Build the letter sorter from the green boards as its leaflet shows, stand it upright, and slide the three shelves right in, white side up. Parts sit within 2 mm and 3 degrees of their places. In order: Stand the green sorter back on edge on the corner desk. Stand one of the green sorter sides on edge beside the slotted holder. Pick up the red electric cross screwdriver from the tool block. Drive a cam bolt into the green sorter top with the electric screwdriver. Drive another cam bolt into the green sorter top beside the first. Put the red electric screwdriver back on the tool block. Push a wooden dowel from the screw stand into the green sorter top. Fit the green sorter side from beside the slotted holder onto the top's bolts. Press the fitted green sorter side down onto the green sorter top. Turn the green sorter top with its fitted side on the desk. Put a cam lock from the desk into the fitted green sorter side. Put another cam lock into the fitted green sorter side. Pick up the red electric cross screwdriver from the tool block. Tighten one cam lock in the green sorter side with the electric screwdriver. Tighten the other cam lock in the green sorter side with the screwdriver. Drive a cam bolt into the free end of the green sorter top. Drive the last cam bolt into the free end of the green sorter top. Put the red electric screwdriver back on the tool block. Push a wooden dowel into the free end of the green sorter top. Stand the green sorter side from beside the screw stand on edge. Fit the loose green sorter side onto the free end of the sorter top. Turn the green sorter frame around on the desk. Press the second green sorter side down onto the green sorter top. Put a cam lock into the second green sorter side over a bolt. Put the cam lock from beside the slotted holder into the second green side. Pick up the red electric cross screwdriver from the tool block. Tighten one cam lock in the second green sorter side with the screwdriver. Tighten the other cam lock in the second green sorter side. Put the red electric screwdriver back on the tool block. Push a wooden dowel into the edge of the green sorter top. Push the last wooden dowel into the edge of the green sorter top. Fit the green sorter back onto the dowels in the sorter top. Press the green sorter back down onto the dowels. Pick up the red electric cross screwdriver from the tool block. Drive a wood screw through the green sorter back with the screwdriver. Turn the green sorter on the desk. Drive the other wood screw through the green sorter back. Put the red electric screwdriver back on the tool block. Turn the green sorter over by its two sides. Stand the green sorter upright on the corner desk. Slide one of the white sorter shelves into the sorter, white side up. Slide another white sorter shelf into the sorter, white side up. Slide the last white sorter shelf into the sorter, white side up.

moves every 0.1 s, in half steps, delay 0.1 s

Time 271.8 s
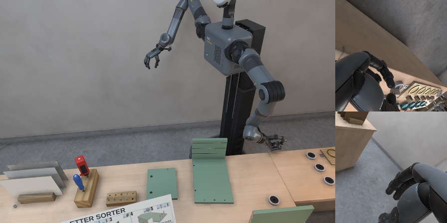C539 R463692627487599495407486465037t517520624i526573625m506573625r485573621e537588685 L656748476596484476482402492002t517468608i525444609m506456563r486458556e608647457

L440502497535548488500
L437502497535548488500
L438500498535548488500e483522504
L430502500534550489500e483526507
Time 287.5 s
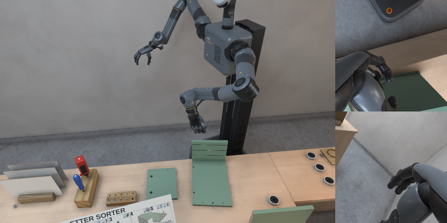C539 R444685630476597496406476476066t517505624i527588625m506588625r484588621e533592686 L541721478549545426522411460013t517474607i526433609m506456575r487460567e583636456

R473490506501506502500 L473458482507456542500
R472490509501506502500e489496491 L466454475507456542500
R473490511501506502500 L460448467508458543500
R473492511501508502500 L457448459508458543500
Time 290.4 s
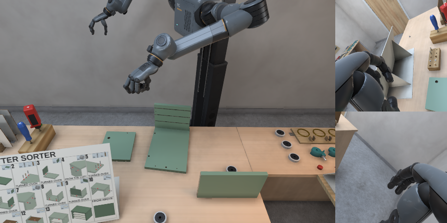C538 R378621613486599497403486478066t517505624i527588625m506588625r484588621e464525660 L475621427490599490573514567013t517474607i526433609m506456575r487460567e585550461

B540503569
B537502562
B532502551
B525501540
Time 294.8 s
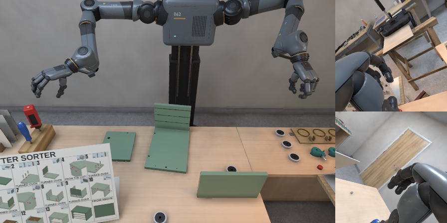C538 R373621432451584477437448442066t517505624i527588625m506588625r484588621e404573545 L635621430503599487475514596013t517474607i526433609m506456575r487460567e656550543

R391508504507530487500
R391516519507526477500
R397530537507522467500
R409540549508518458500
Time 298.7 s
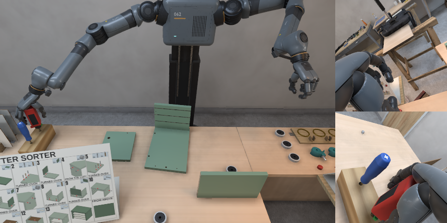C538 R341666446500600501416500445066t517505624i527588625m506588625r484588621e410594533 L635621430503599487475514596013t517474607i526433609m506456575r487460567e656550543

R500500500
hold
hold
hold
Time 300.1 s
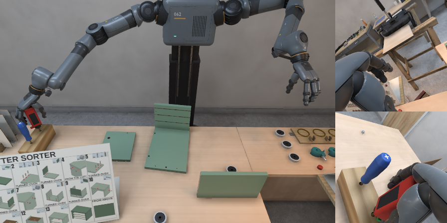C538 R341666446500600501416500445066t517505624i527588625m506588625r484588621e410594533 L635621430503599487475514596095t517510623i529396624m506401625r483405623e656550543

Lr499492498
Rt500505500i500497500m500495500r500495500 L497500500t500495502i500504501m500507500r500504499
L492502499t500489502i499510501m500513501r501511500
Ri500497500m500495500r500495500 L483504501500502500500t500488501i499510500m500513500r501512500
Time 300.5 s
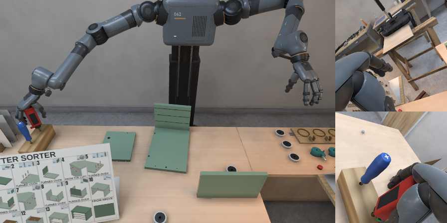C538 R341666446500600501416500445062t517507624i527587625m506586625r484586621e410594533 L635621430503599487475514596095t516510623i528400625m506398624r482398621e656550542

Rt500504500i500497500m500495500r500495500 L476506498t500489501i499508499m500512500r501512500
Rt500504500i500496500m500495500r500495500 L470508498502502499500i499507499m500512500r501512500
Rt500504500i500496500m500495500r500495500 L463510498503504500500t500497499i499510500m500512500r501512500
Rt500504500i500496500m500495500r500495500 L456512499t500497498i499511500m500512500r501512500
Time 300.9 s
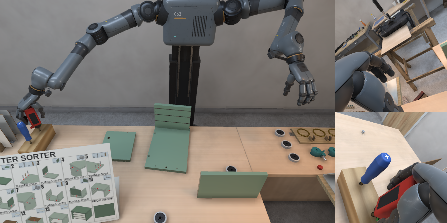C538 R341666446500600501416500445052t517512624i527582625m506579625r485579621e410594533 L629623430503599487477513596067t517497625i527412625m506415625r484414621e656553540

Rt500504500i500495500m500499500r500495500 L452512497500504500500t500493499i499511500m500505500r500505500
Rt500499500i500495500r500495500 L446514496502506499500t500490500i500504500m500505500r500505500
Ri499494500m500501500r500495500 L445514498503506500500t500489500i500504500
Ri499494500r500495500 L445514498501506502500t500499500m500502500
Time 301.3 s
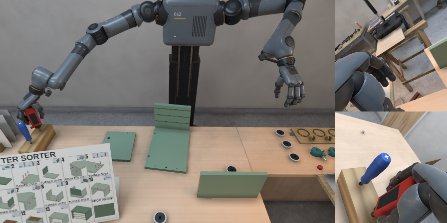C538 R341666446500600501416500445047t517515624i526577625m506579625r485574621e410594533 L618626429503599489481512597050t517489624i526422625m506424625r485423621e656557534

Ri499494500r500500499 L445514498501504502500t500496499i500506499m500502499
Rt500509499i500495499m500497499r500498499 L445514498502504499500t500497500i500501500m500500499
Rt502529494i499486496m500491498r500496499 L445514498502506499500i500502500m500501500
R502490499500500500500t504545485i498476492m500486496r500494499 L444514500503506500500t500492499i500503499m500502500
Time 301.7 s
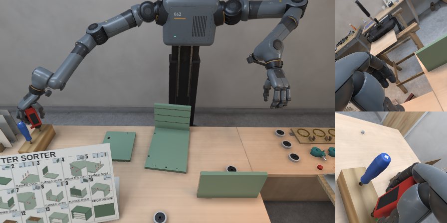C538 R341666446499600501416500445045t517514624i526574625m506578625r485573621e410594533 L607628429502599490484511598042t517485623i526427624m506426624r485424621e656561529

R502470499t505544482i498471490m500485496r501492498 L446514502501504502500t500499500i500499500m500499501
R500444500t505541484m500484495 L447514503501504502500t500499500m500499500e487518467
R500418500500502500500t506544481i497468489m500482495r501492498 L447514506503506500500t500502500
R505410509505498503500t506545480 L447512506500506500500
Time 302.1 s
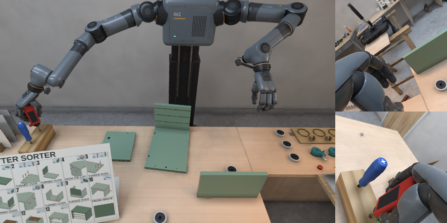C538 R341658446499600501416500445036t516521623i526572625m506576624r485570620e407588536 L593632429501600491488509599039t517481623i526426625m506425624r485424621e653567520

R513428533515490509500 L447514506500506500500
R521456560525482516500 L446514509503506500500
R531486585537474522500 L446512512503506500500
R539504599544470524500 L447512513
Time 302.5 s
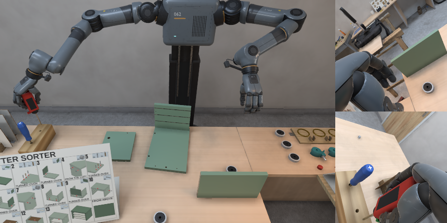C538 R343646453491599511420500440036t516521623i526572625m506575625r485570620e404578544 L582635430501600492492508599040t517482623i526425625m506425624r485424621e650572515

R545514600545468525500 L447512513500504500500
R550518590545466525500 L447512513501504502500e481516472
R553520578544462527500 L448514515503504500500
R553524565541460526500 L448514518502504499500
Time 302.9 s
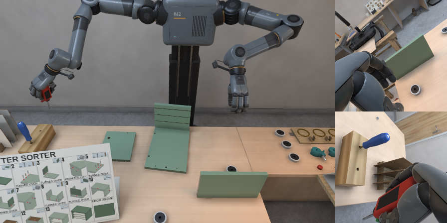C538 R351648475466587536436507423036t516521623i526572625m506575625r485570620e404558552 L570637433501600493495507600040t517482623i526425625m506425624r485424621e646577508

R557528557540460525500 L446512519500504500500
R563534548538460526500 L448510521501504502500
R571540539535456526500 L449512522501504502500
R578546528531454524500 L450512524500504500500
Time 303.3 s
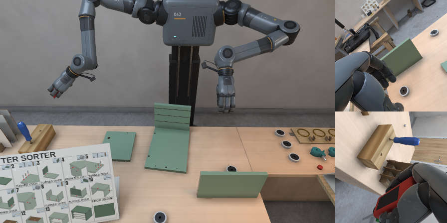C538 R364655488433561543462523410036t516521623i526572625m506575625r485570620e405555553 L557640437501600495498505600040t517482623i526425625m506425624r485424621e639583501

R582550520531454524500 L450512524503504500500e470514475
R587548513528452523500e492584522 L451510525503504500500
R595548512526450523500 L451510525
R606546516522448521500 L451510528500504500500
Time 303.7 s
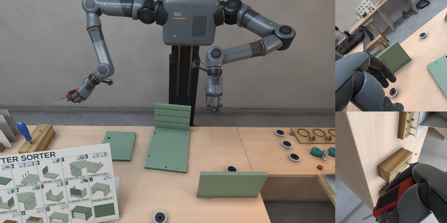C538 R379664492413540529487537408036t516521623i526572625m506575625r485570620e403568557 L547643442501600496501504600040t517482623i526425625m506425624r485424621e634586497

R613540518519448521500t507545480r500494499 L452510530501504502500
R614536523518448519500 L453510531503504500500
R615532524514450517500 L452510530
R612528527508452514500 L451510528500504500500e461512480
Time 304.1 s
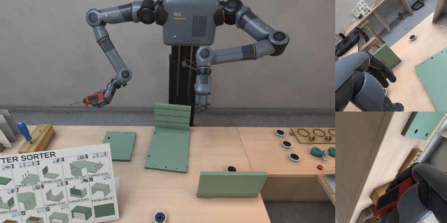C538 R403673495403522496515551415036t517521623i526572625m506575625r485570621e404584562 L536645448500600497503503600040t517482623i526425625m506425624r485424621e627591492

R612524529506452511500 L451510528500504500500
R611520532506454511500e513540510 L452510530503504500500
R613518534506454511500e515540509 L453510531503504500500
R609520532503456508500e515538506 L454510529501504502500
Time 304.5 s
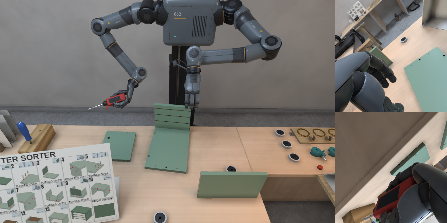C538 R432678501410513458541559430036t517521623i526572625m506575625r485569621e408598566 L524648455501600498507502600040t517482623i526425625m506425624r485424621e616595487

R609524532501456504500e519540508 L454510529501504502500
R609524529498456501500 L452510530500504500500
R608526527497458500500 L452510530500504500500
R607528526497458500500 L452510530503504500500
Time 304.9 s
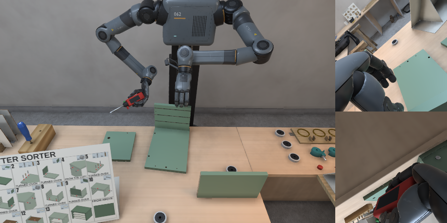C538 R457683506428510431559560447036t517521623i526572625m506575625r485569621e413607567 L513650461500600498510502600040t517482623i526425625m506425624r485424621e606599485

R605528527496456498500 L455508527
R606530529495456497500 L458508525500502500500
R605532527492454493500e525540480 L462508522500504500500e464506496
R601530525491454489500e523538472 L468506520e469502496
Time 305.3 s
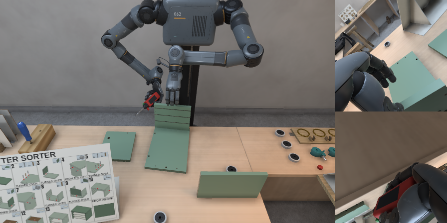C538 R478689511451507413572558464036t517521623i526572625m506575625r485569621e418614567 L505652467500600499511501599040t517482623i526425625m506425624r485424621e599601485

R593530524491458489500e523534472 L474506515501502502500
R576526519494466492500 L481504512
R554520514498474494500 L487502510
R531512507499484496500 L492502506
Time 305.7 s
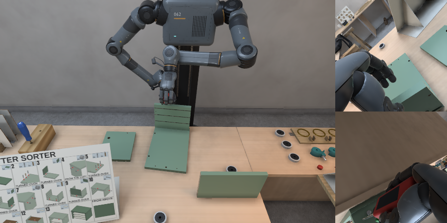C538 R500694516480502402584551484036t517521623i526572625m506575625r485569621e424622562 L499653470500600500513500599040t517482623i526425625m506425624r485424621e593602484

R512506503
hold
L500498500
hold
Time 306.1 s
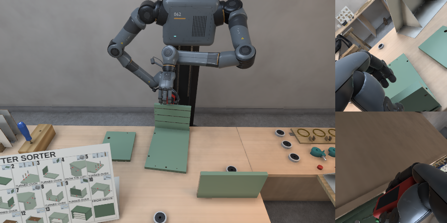C538 R504696517487502401586550489036t517521623i526572625m506575625r485569621e425624560 L497654471500600500513500599040t517482623i526425625m506425624r485424621e592603484

hold
L502518499500502500500t500498500i500502500m500502500r500502500
L502540496502504499500t500495500i500505500m500504500r500505500
L502554496m500504500
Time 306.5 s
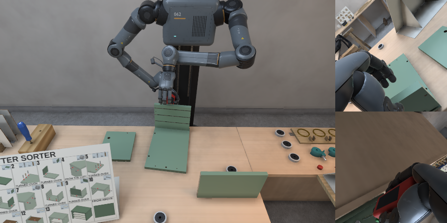C538 R504696517487502401586550490036t517521623i526572625m506575625r485569621e425624560 L497655471500600500514500599040t517482623i526426625m506425624r485425621e592603485

L500560500500502500500t500496500m500501500
R500498500 L500562500t501484497i499509498m500504499e496516508
L501562502t500499500i500501500m500501500r500501500e495514509
L501552502t501491498i500505498m500504499e495516509
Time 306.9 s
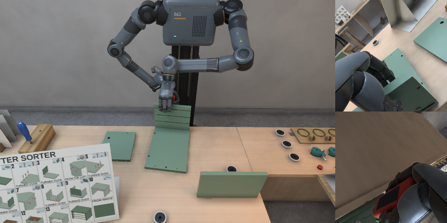C538 R504696517487502401586550490036t517521623i526572625m506575625r485569621e425624560 L498670470501600500515500599021t517470622i525434624m506430624r485429621e591608487

L500538500t500507502i500495501m500499501e496514508
L500520500
hold
Li500499500
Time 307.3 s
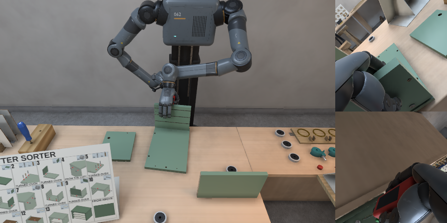C538 R504696517487502401586550490036t517521623i526572625m506575625r485569621e425624560 L498676470500600500515500599028t517475624i526430625m506430625r485430621e590610488

hold
Lt500496500i500503500m500503500r500503500
Lt500493500i500504500m500505500r500505500
Li500505500m500505500r500505500
Lt500494500i500505500m500505500r500505500
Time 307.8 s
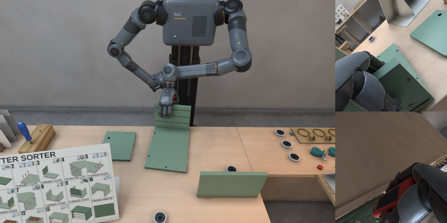C538 R504696517487502401586550490036t517521623i526572625m506575625r485569621e425624560 L498676470500600500515500599024t517473624i525432625m506432625r486432621e591610488

Lt500495500i500505500m500505500r500505500
Lt500495500i500505500m500505500r500505500
Lt500500499i500505500m500506500r500505500
L500502500t501490497i500505499m500503499r500502499
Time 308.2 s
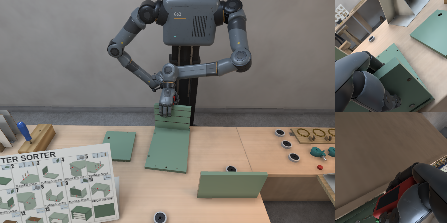C538 R504696517487502401586550490036t517521623i526572625m506575625r485569621e425624560 L498676470500600500515500599014t517468624i525438625m506438625r486438621e591610488

L501508502t503470488i499514494m500507496r500504498
L501514502t506455475i498522489m500511493r500506498
L501516502t508453471i498525487m500513493r500506498
L503520500
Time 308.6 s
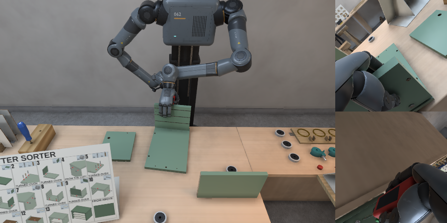C538 R504696517487502401586550489036t517521623i526572625m506575625r485569621e425624560 L497677470500600500515500599009t516465623i525440624m506439624r486440621e590610489

L502522499t508455473m500514494r501507498
L502522499
L502524499
hold
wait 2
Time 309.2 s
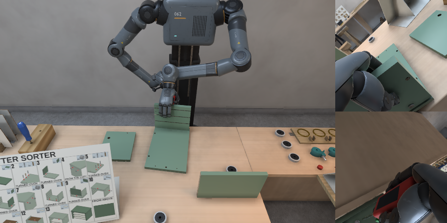C538 R504696518487502401586550489036t517521623i526572625m506575625r485569621e425624560 L497677470500600499516501599009t516465623i525440624m506439624r486439621e590610489

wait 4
Rt507545480i497469488m500482494r500494499
hold
L502526499
hold
hold
R489500486500496500500
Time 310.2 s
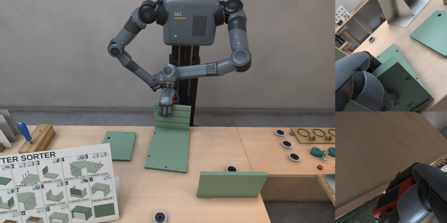C538 R504696518487502401586550489036t518521623i526572625m506575625r485569621e425624560 L497677470500600499516501599009t516465623i525440624m506439624r486439621e590610489

R479500476499492498500
R474498470499490498500
R477498470500492500500
R483500472500494500500
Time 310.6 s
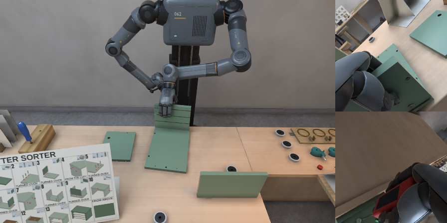C538 R501696514492501400587550493036t518521623i526572625m506575625r485569621e422621557 L497677470500600499516501599009t516465623i525440624m506439624r486439621e590610489

R492500476
hold
R498500494
hold
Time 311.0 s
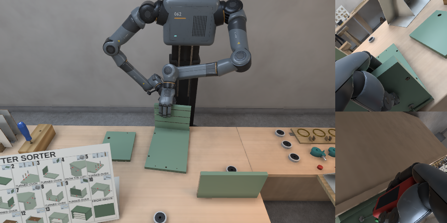C538 R499696510494500400587550495036t518521623i526572625m506575625r485569621e420619554 L497677470500600499516501599009t516465623i525440624m506439624r486439621e590610489

hold
hold
hold
R497502492
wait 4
R498500491
hold
R497498487
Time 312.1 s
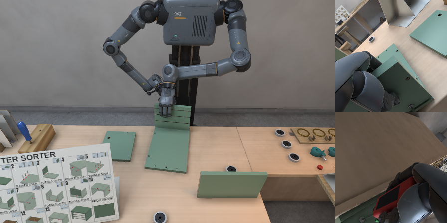C538 R499696509495501400587550496036t518521623i526572625m506575625r485569621e420619554 L497677470500600499515501599009t516465623i525440624m506439624r486439621e590610489

R498498484
R498500497
hold
hold
